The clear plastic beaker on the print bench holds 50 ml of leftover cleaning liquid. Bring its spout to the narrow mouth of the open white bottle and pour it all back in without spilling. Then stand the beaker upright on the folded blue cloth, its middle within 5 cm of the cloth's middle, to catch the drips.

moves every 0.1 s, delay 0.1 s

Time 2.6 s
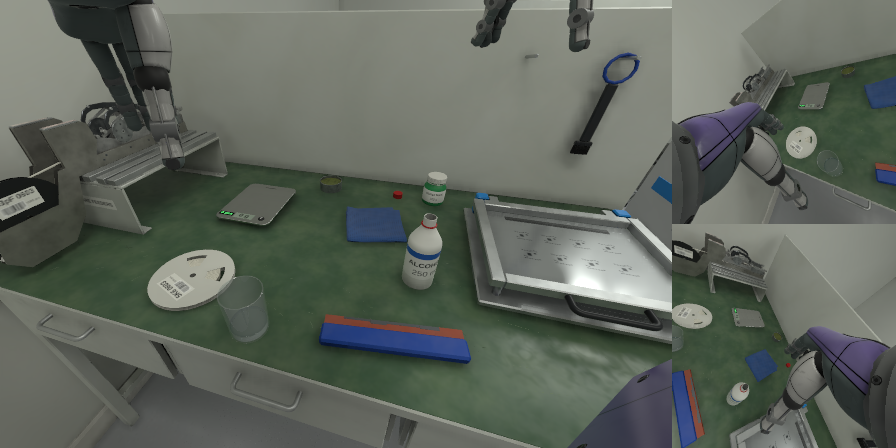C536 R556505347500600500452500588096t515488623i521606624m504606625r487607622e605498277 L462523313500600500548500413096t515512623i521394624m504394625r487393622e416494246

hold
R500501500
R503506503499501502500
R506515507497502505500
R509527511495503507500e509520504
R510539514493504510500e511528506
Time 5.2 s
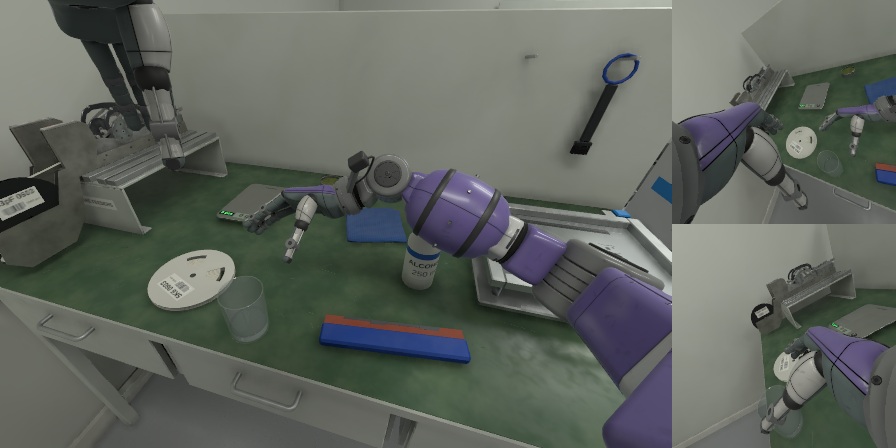C536 R472575342436552443433500575096t515488623i521606624m504606625r487607622e578568308 L462523313500600500548500413096t515512623i521394624m504394625r487393622e416494246

hold
R501501500
R500506500
R499511499
R499518499
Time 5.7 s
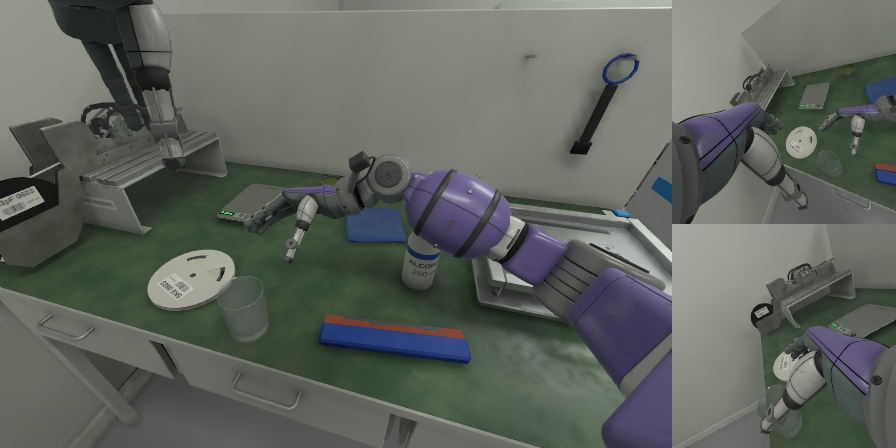C536 R472576342436552443434500575096t515488623i521606624m504606625r487607622e578569307 L462523313500600500548500413096t515512623i521394624m504394625r487393622e416494246

R499522499
R499519499
R499512499
R500505500
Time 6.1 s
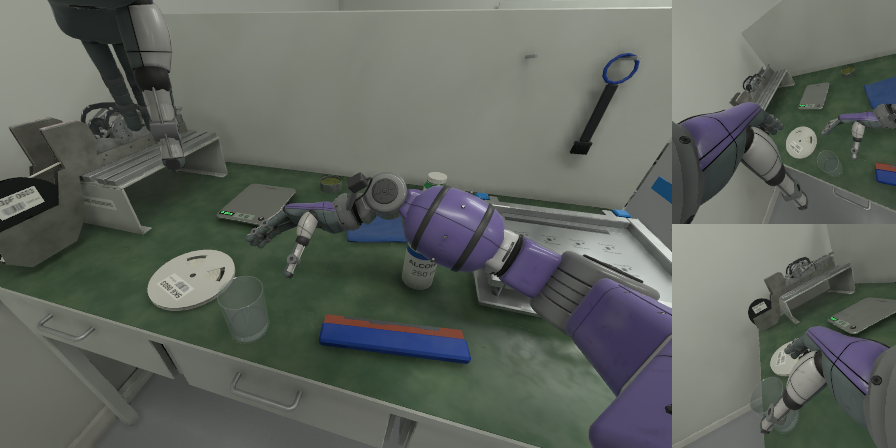C536 R472584342436552443433500575096t515488623i521606624m504606625r487607622e577572306 L462523313500600500548500413096t515512623i521394624m504394625r487393622e416494246

R500502500
hold
hold
R498504498t500505501i500495501m500495500r500495500
R495508497500499499500
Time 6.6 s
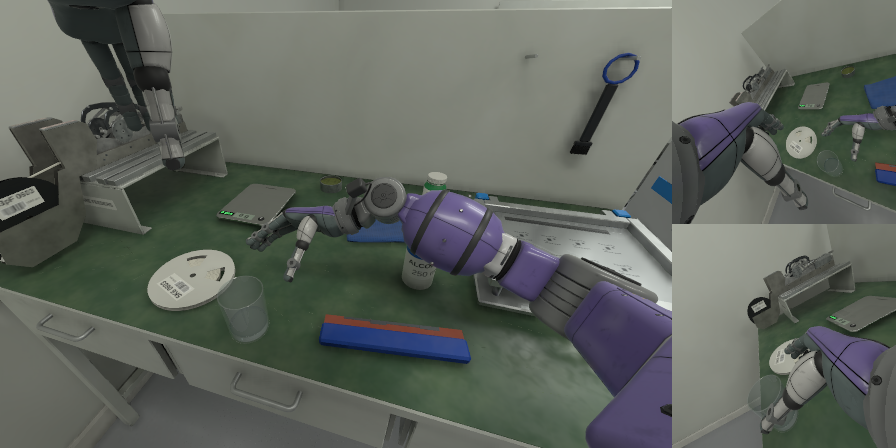C536 R472585342436552443434500575096t515488623i521605624m504606625r487606622e577572306 L462523313500600500548500413096t515512623i521394624m504394625r487393622e416494245

R491515494501497498500m500496500r500496500
R489520493502496498500
R487525490501495498500
R487525490501496499500
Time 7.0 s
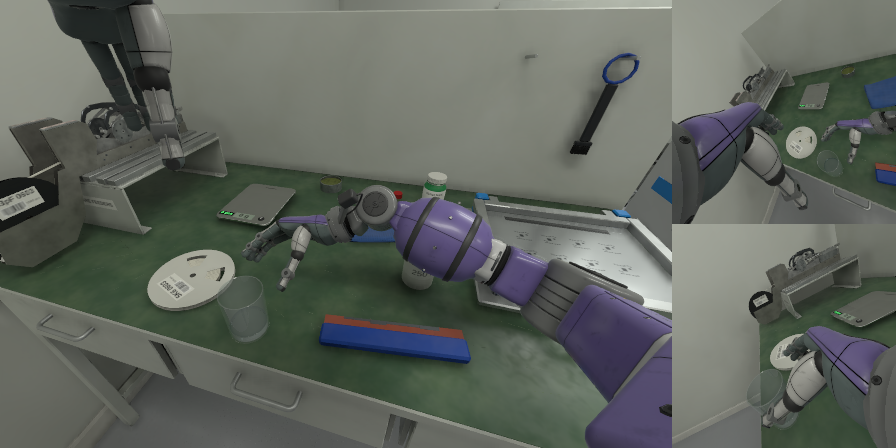C536 R468593339441554441430501571093t515493624i521601625m504601625r488601622e573576306 L462523313500600500548500413096t515512623i521394624m504394625r487393622e416494246

R487524489
R488524488
R489520488
R491515490
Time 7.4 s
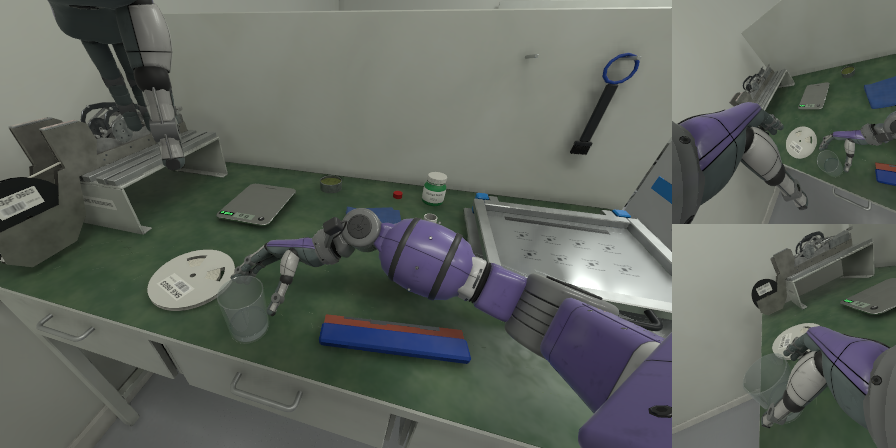C536 R463603334442555440428500570093t515493624i521601625m504601625r488601622e570581304 L462523313500600500548500413096t515512623i521394624m504394625r487393622e416494246

R494510493
R496505496
R497502498
R499501499
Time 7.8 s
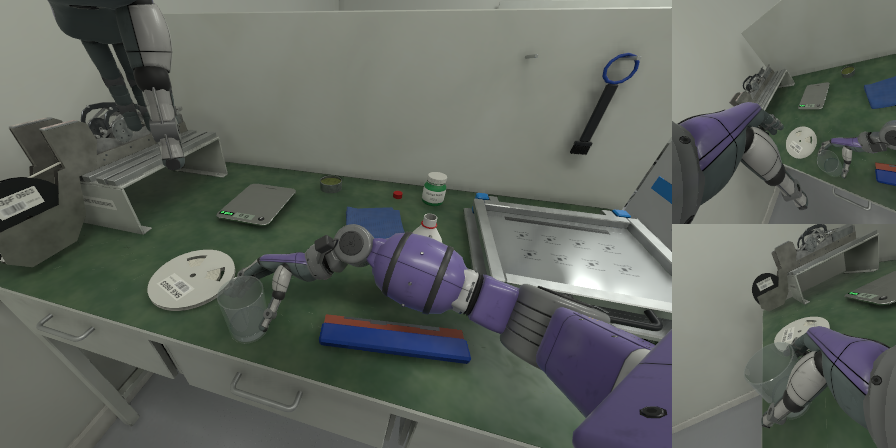C536 R461605332442555440428500570093t515493624i521601625m504601625r488601622e568582303 L462523313500600500548500413096t515512623i521394624m504394625r487393622e416494246

hold
hold
Rt500507500i500494500m500494500r500495500
Rt500512500i500488500m500489500r500489500
Rt500512500i500488500m500488500r500488500
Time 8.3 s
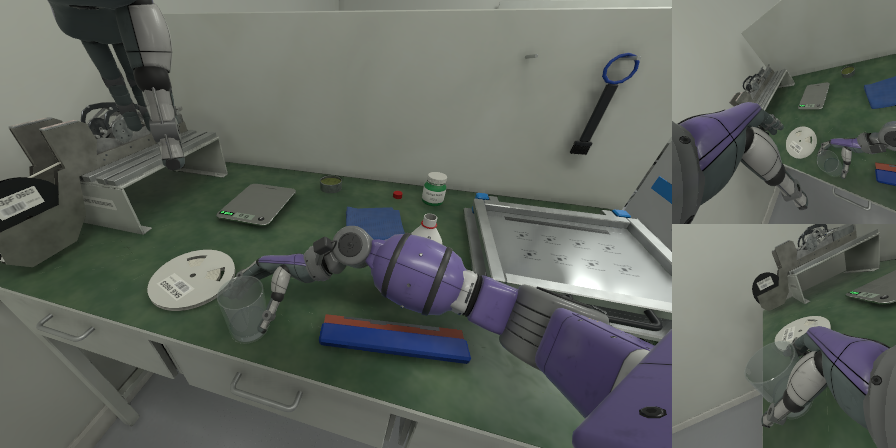C536 R461606332442555440428500570084t515497624i521596625m504598625r488598622e569582303 L462523313500600500548500413096t515512623i521394624m504394625r487393622e416494246

Rt500503500i500499500m500499500r500493500
Rt500508500i500496500m500498500r500495500
Rt500515500i500492500m500497500
Rt501519499i500489500m500494499r500497500
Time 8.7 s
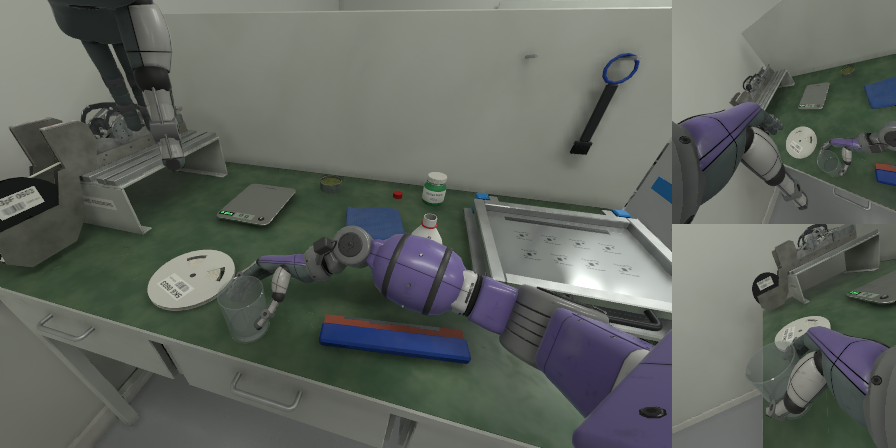C536 R461606332442555440428500570069t515506624i521590625m504591625r488588622e569582303 L462523313500600500548500413096t515512623i521394624m504394625r487393622e416494246

hold
R500498500i499488500m500494500r500497500
R500496500t500516499i499489500
R500490501t500515499i500490500m500495500
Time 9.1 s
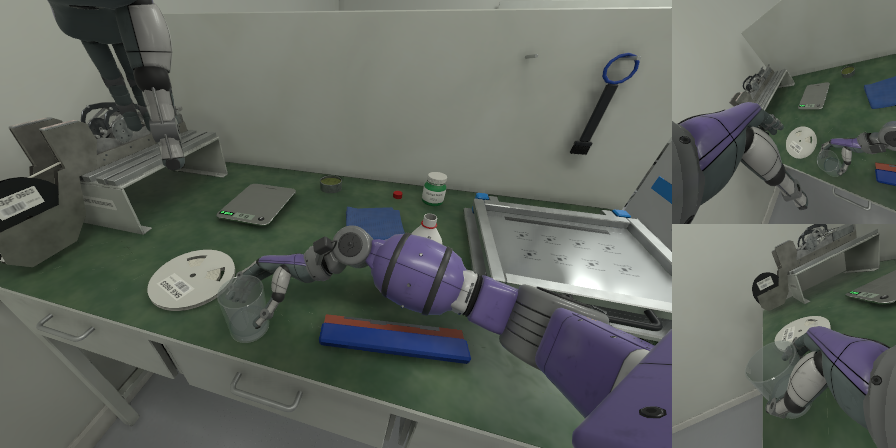C536 R461605332442555440428500570067t515507624i521589625m504589625r487587622e569582303 L462523313500600500548500413096t515512623i521394624m504394625r487393622e416494246

R501483501t500514499e504490506
R504476503t500513500i500491501m500496500
R508470506i500492500
R512466511t500512500i500493500m500497500r500498500
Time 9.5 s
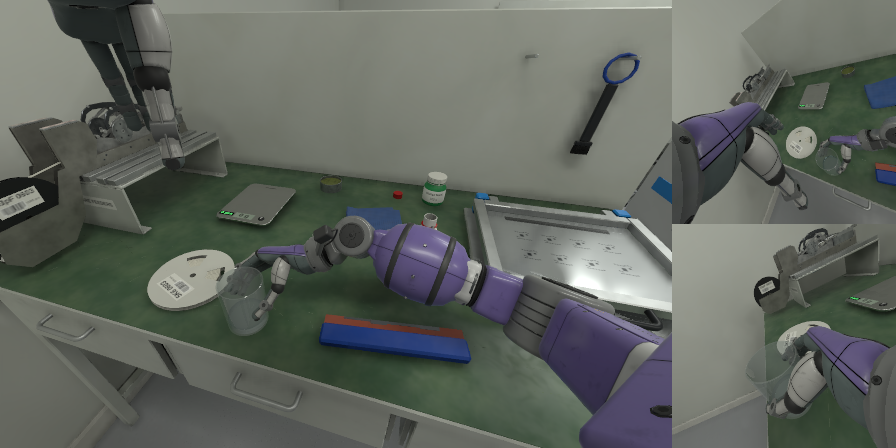C536 R462598333442555440428500570068t515506624i521589626m504589625r487587622e571577305 L462523313500600500548500413096t515512623i521394624m504394625r487393622e416494245

R517465515t501514500i500492500
R522469518t501515499
R527471522
R529477523500500500500
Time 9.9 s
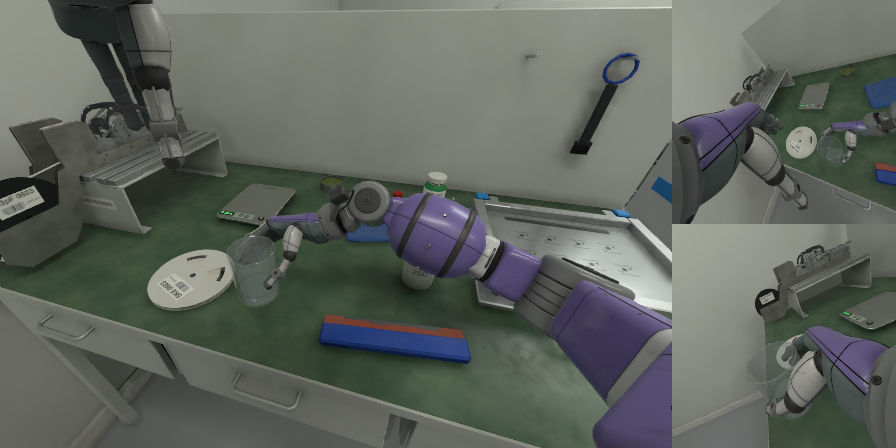C536 R469584339442555440429500570067t515506624i521589625m504589625r487587622e575571307 L462523313500600500548500413096t515512623i521394624m504394625r487393622e416494245

R531479525502501501500
R532482526504501502500t500513500
R533485526506500503500t500512500i499493500e511489500
R533486528508500503500
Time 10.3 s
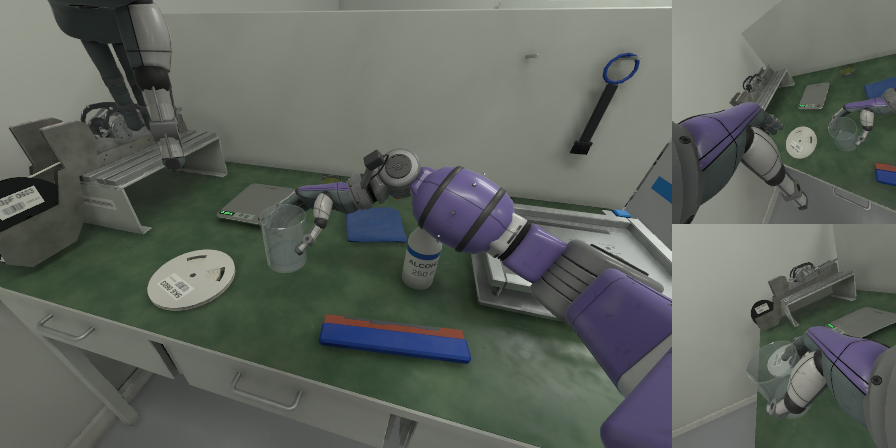C536 R482576349440556443429496571068t515506624i521589625m504589625r487587622e579567307 L462523313500600500548500413096t515512623i521394624m504394625r487393622e416494245

R534488528509501504500t501512500
R534490527509501504500
R535492526509501504500
R534492525510500505500
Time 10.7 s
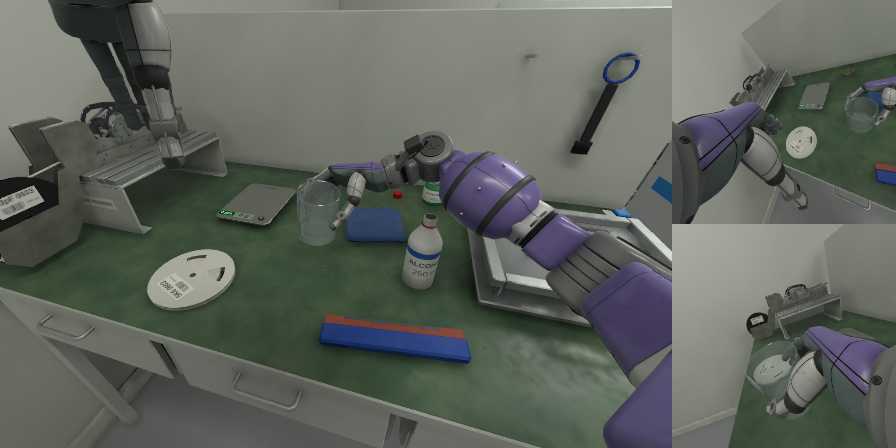C535 R495571363437559449429484568068t515506624i521589625m504589625r487587622e582565311 L462523315500600500550500414096t515512623i521394624m504394625r487393622e418494246

R536494525511500505500
R537496524512501505500
R538496523513501506500
R538497521514500506500
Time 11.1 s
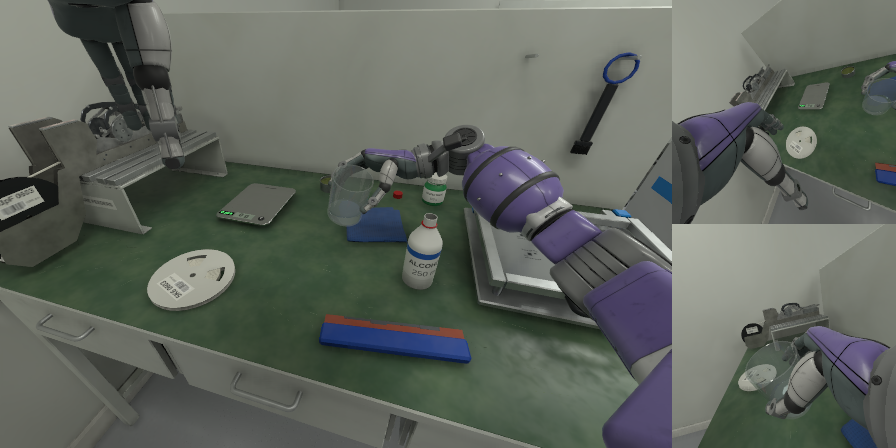C535 R510569374432562460432467565068t515506624i521589625m504589625r487587622e583564311 L462523315500600500550500414096t515512623i521394624m504394625r487393622e418494246

R539498520516500507500
R537500515516501507500t500513499i500492500e503496500
R535501510517501507500
R532501504516500507500
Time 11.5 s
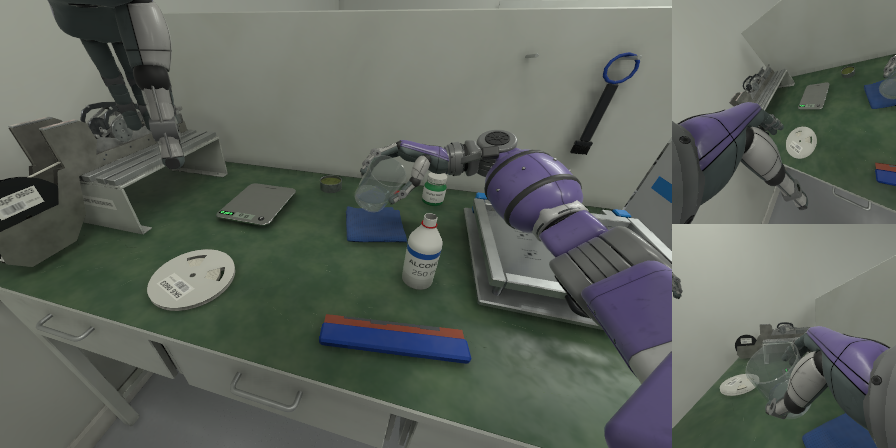C535 R526568382425561474437447556068t515506624i521589625m504589626r487586622e583563311 L462523315500600500550500414096t515512623i521394624m504394625r487393622e418494246

R527502499516500507500
R520502495514500506500t500511500i500494500r501499500
R515502491513500505500t500510500
R510501490510500504500t500509500m500498499
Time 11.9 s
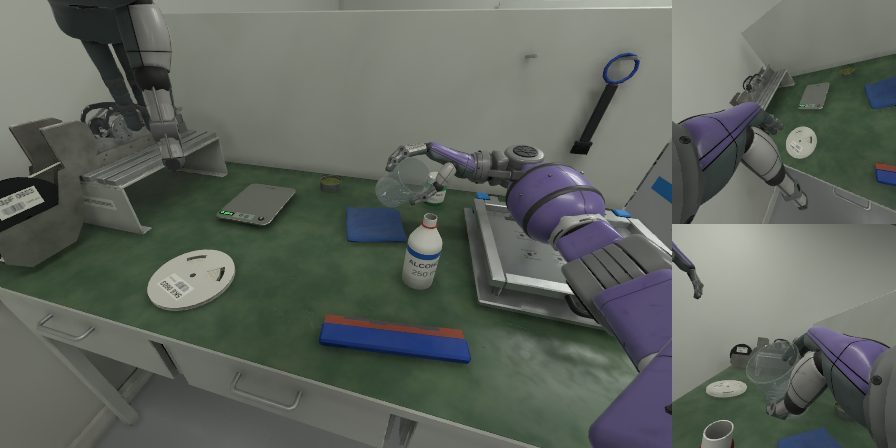C536 R537569379419558489444430544068t515506624i521589625m504589626r488586622e586566303 L462523313500600500548500413096t515512623i521394624m504394625r487393622e416494245

R507501491508500503500i500495500
R504501493505499502500
R502501494503499502500
hold
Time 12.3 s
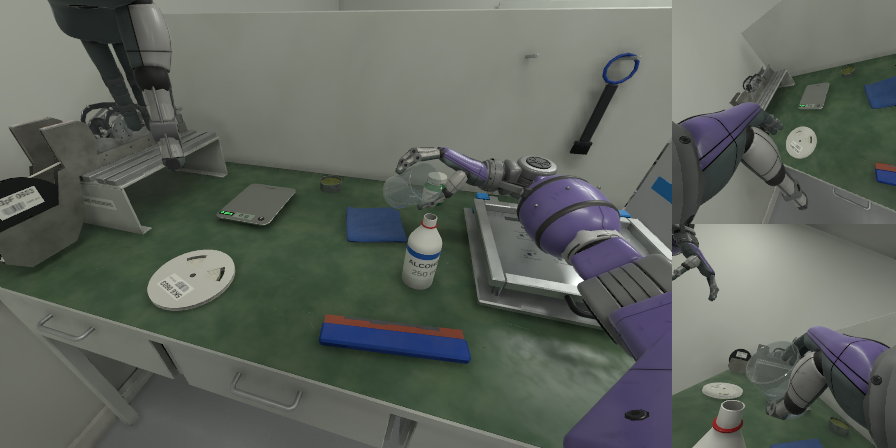C536 R540569376417555495447423535068t515506624i521589625m504589625r488586622e589569300 L462523313500600500548500413096t515512623i521394624m504394625r487393622e416494246

hold
R500500500t500509500
hold
hold
